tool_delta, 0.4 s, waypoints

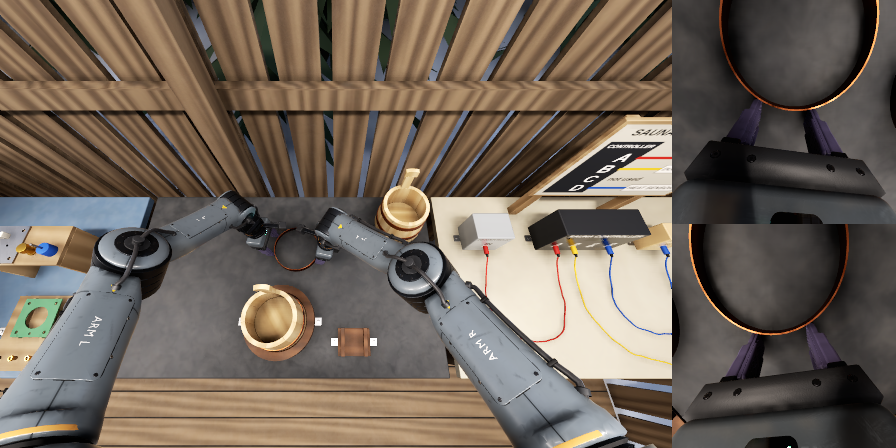R -51 892 288, -19 98 3, 17 1 98, 60. L -227 891 319, 19 98 -3, -17 0 -99, 60. Base. Head 0 66. Camera 1707, 0 91 41, 100 0 0

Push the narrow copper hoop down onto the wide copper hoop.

R509499496500502500499 L511500496500502501499 B500500500
